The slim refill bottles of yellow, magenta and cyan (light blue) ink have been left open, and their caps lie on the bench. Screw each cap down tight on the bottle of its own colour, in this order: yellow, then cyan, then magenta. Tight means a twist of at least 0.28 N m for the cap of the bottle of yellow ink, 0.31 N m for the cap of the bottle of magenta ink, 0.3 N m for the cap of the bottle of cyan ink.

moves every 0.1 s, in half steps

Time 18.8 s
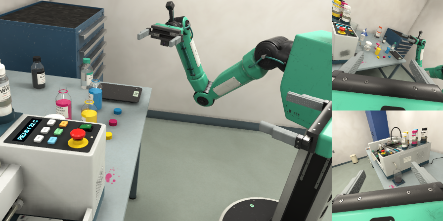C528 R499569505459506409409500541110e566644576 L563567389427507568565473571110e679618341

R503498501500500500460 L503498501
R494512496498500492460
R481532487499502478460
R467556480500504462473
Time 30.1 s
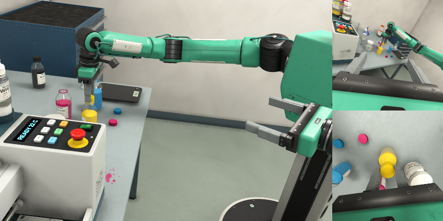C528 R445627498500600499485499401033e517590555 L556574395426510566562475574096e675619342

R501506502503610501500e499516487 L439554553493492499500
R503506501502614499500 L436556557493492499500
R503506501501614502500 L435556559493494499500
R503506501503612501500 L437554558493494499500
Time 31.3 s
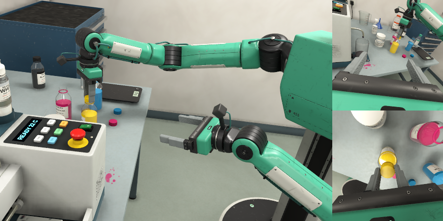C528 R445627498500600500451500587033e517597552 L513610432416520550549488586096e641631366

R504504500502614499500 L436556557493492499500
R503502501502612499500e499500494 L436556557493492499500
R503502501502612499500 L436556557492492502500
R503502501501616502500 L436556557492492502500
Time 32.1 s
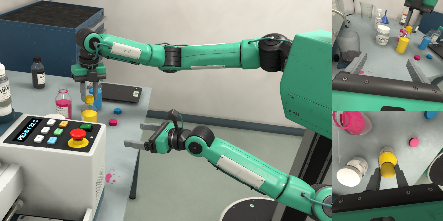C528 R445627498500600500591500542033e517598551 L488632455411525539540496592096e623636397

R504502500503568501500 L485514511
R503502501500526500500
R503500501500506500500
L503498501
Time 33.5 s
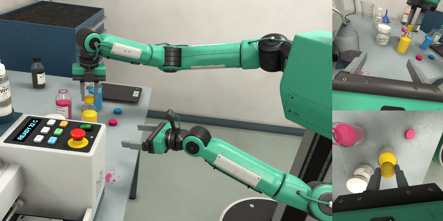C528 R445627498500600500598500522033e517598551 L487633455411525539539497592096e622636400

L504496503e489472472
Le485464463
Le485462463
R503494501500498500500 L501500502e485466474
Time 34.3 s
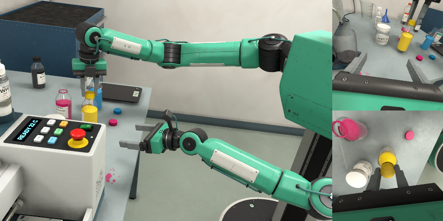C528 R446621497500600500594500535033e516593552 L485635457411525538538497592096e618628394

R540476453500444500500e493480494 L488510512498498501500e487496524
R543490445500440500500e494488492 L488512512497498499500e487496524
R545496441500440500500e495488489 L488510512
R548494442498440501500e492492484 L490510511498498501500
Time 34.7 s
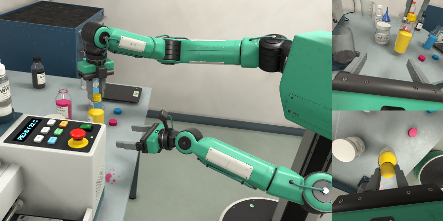C528 R455619485500600500571500571033e515590551 L482638460410526536537499593096e616628399

R548494442497440499500 L491508513
R550496441499440498500 L491510513498498501500
R551496443500440500500e492490479 L488508512
R555496448500440500500e493484486 L492508511500498500500
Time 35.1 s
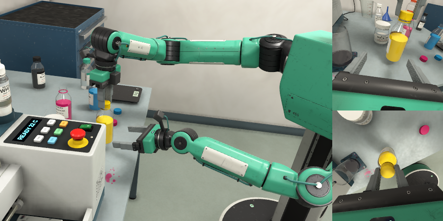C528 R465619473500600500533500594033e514589548 L479640463410526535536500593096e614628404

R558494455500440500500 L498502505
R561496460500442500500
R557494467499448498500
R552496474499458498500
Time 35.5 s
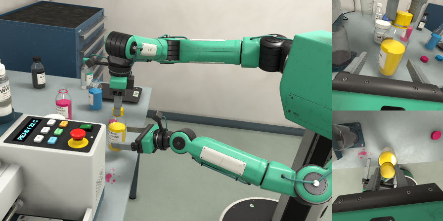C528 R476619464500600500491500600033e514588546 L478641463410526534536500593096e614628406

R542496480500472500500
R532496487500484500500
R517496494
R508496498500498500500
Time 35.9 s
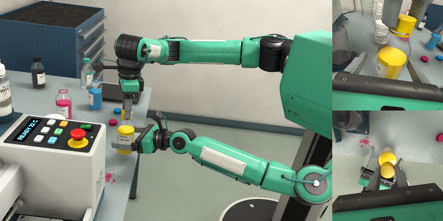C528 R483619461500600500477500597033e514589545 L478641463410526534536500593096e614628406

hold
hold
hold
R501496497 L503498501500500500460
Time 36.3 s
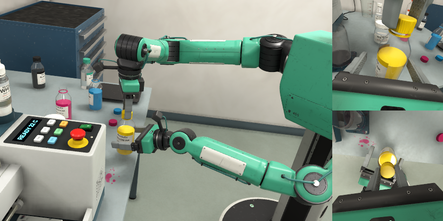C528 R483619461500600500477500597033e514589545 L478641463410526534536500593096e614628405

R499496494e497492495 L503498501500500500460
Re497492495 L504496500500500500460
L504496498500500500460
L504498498498500501460
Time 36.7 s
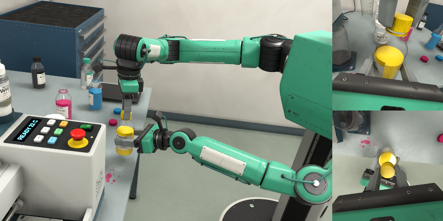C528 R482619460500600500477500597033e513588545 L478641464410526534536500593057e613628405

R504496503500506500500 L502498499500500500490
R504496503500540500500e499490503 L503498501500500500490
R504496500502580499500 L504498498500500500490
R504496500502604499500
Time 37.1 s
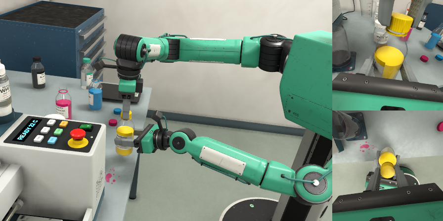C528 R482619461500600499505501600033e513586546 L478641464410526535536500593056e613628405

R504496498501612502500
R503494501501616502500
R504494500500608500500
R503494501500572500500
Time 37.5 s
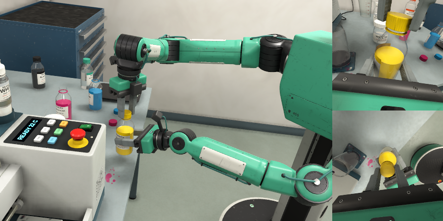C528 R483619460500600500574500567034e513588545 L478641464410526536537501593055e613627404

hold
hold
hold
L501496497502494499540
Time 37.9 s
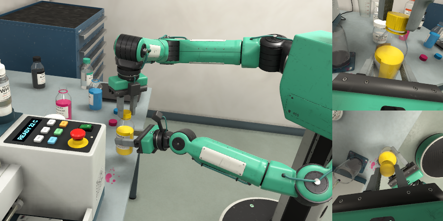C528 R483619460500600500581500559033e513588545 L478641464411526536538501592055e613626404

L501496497502494499540
R503496501 L502496499502494499534
hold
hold
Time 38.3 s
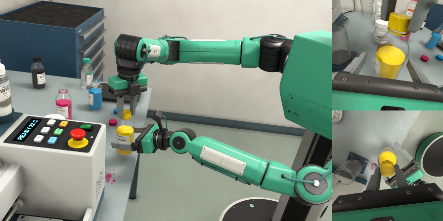C528 R483619461500600500582500557033e513588545 L478641463410526534536500593097e613628405

hold
R500496500500502500500
R486496509500504500500
R472496515501508502500
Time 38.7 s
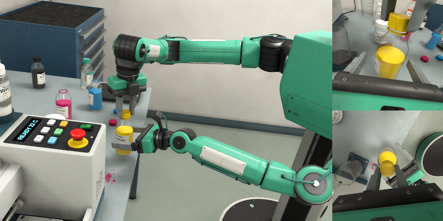C528 R481619461501600500583500556033e513588545 L478641463410526534535500594097e614628406

R462496522501516502500
R458496524500526500500
R456494529500532500500
R454494535501534502500
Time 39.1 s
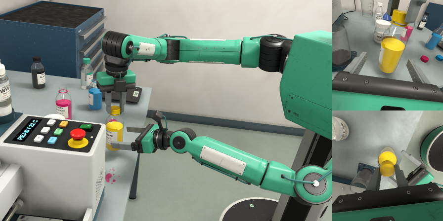C528 R472619466501600500591499541033e514587546 L478641464410526534535500594097e614628406

R456496538501534502500
R458496542499536503500
R460496547500536500500
R465496547500536500500
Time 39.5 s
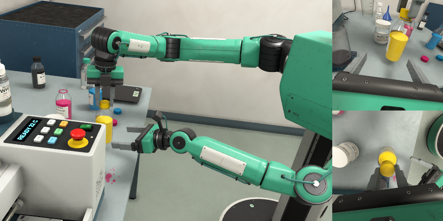C528 R462619475500600500599500516033e514587549 L478641463410526534535500594097e614628406

R467496547501534502500
R467494548501534502500
R466494551500534500500
R466496551500536500500
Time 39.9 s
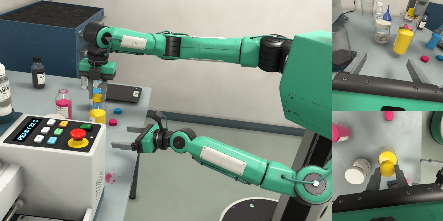C528 R454619486500600500600500490033e515586553 L478641463410526534535500594097e614628406

R467496548501536502500
R469498548501534502500
R475508541501530502500
R480520532500526500500
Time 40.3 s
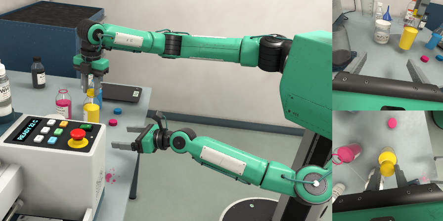C528 R448619495500600500595500468033e516585555 L478641463410526534535500594097e614628406

R491528518500516500500
R499528507
R503522501
R502512499
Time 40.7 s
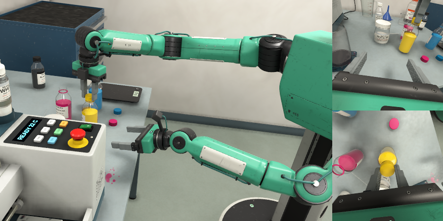C528 R445627498500600500591500459033e517587556 L478641463410526534535500594097e614628406

R502504499
hold
R504498500
hold
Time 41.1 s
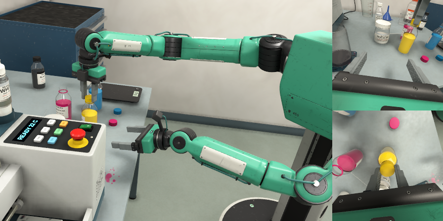C528 R445627498500600500591500459033e517587556 L478641463410526534535500594097e614628406

hold
R503498501500500500519
hold
hold
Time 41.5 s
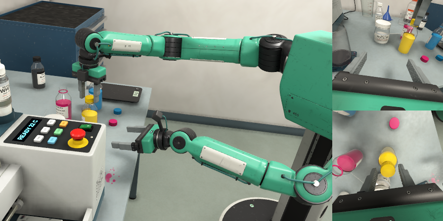C528 R445628498500600500591500459052e517587556 L478641463410526534535500594097e614628406

hold
R504494500500496500500
R504480500500484500500
R504466503500468500500
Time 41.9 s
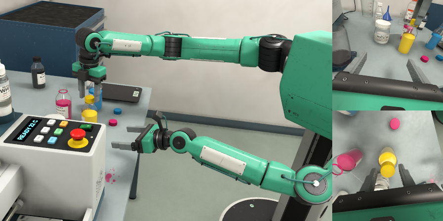C528 R445626498500600500593500464052e517587556 L478641464410526534535500594097e614628406

R509462514500440500500
R515470526500416500500
R520482539500402500500
R524492546500394500500
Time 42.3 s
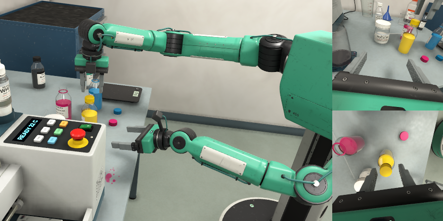C528 R447621503500600500598500518052e518584561 L478641463410526534535500594097e614628406

R527498547499392498500
R527498547499392498500
R524496546500392500500
R525496548500392500500
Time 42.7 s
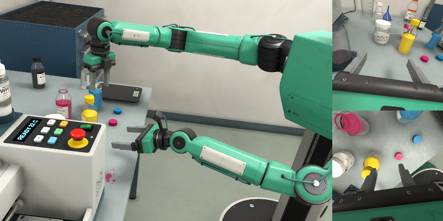C528 R452621513500600500555500583052e523582572 L478641463410526534535500594097e614628406

R525498548499394498500
R525500548499392498500
R524504546500392500500
R523510544500392500500
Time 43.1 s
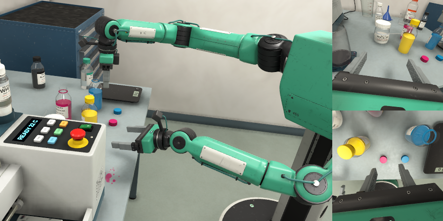C528 R457622523500600500479500598052e529579581 L478641464410526534535500594097e614628406

R524516542499392498500
R523522540499392498500
R520528539500392500500
R519534535500392500500
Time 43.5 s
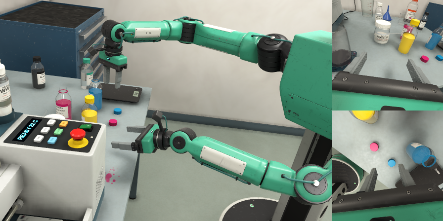C528 R461626531500600500422500562052e535575589 L478641463410526534535500594097e614628406

R517536532500392500500
R515538528499392498500
R515536526499398498500
R514534525500410500500
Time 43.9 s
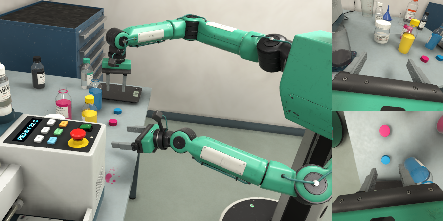C528 R464635538500600500402500480052e539573593 L478641463410526534535500594097e614628406

R515530522500432500500
R513524518500456500500
R507512510500478500500
R504502505500492500500
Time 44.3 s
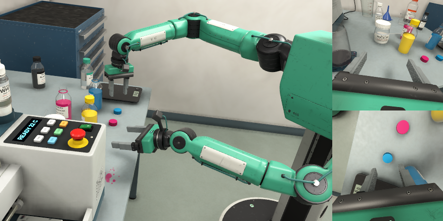C528 R466641542500600500416500446052e541571595 L478641464410526534535500594097e614628406

hold
hold
R504520498
R503544496
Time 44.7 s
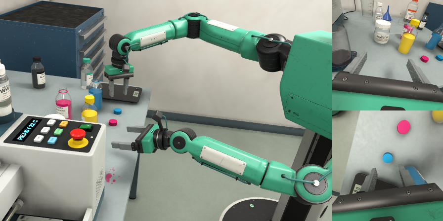C528 R466642542500600500416500445052e541571595 L478641463410526534535500594097e614628406

R503562496
R503566496
R504560498
R504546500
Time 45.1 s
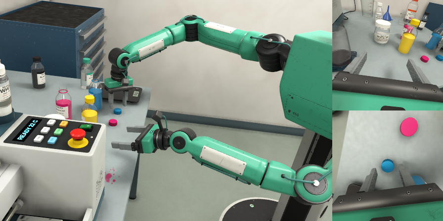C528 R466656542500600500416500446052e539574593 L478641463410526534535500594097e614628406

R504530498
R504520498
hold
hold
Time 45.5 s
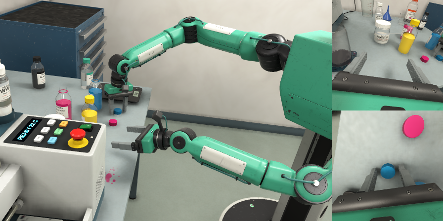C528 R466662541500600500416500446052e538575592 L478641463410526534535500594097e614628406

hold
R501500502
R500502504
hold
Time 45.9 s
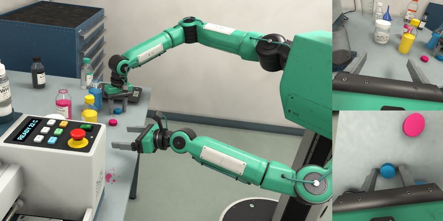C528 R466662542500600500416500446052e538575592 L478641463410526534535500594097e614628406

R501498502
hold
hold
R502496499500500500460
R502496499500500500460
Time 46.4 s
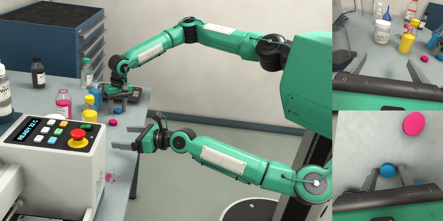C528 R466662542500600500416500446040e538576592 L478641463410526534535500594097e614628406

R502498499500500500460
hold
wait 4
R503494501
R503480501
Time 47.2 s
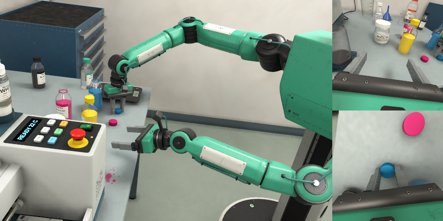C528 R466662542500600500416500446033e538576592 L478641464410526534535500594097e614628406

R502460499501498502500
R498436501500486500500
R492418502500472500500
R486410502500460500500
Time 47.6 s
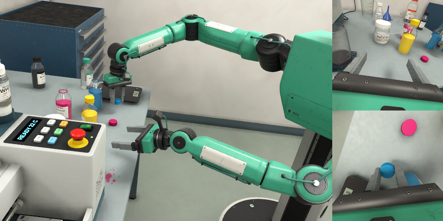C528 R464648542500600500425500434033e540573593 L478641463410526534535500594097e614628406

R482406504500456500500
R479406508500456500500
R473406508500454500500
R462416509500454500500
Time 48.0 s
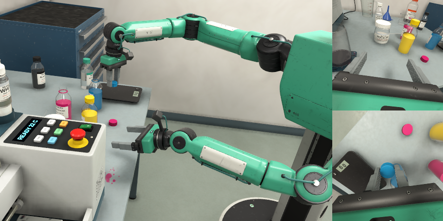C528 R460631544500600500447500415033e539572593 L478641463410526534535500594097e614628406

R449426513500456500500
R437448516502458499500
R433466518502460499500
R442484514502468499500
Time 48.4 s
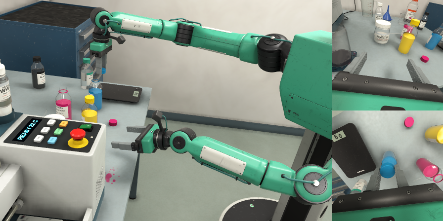C528 R445618547501600499479500402033e531578584 L478641463410526534535500594097e614628406

R459492511501478502500
R478498506501488502500
hold
hold
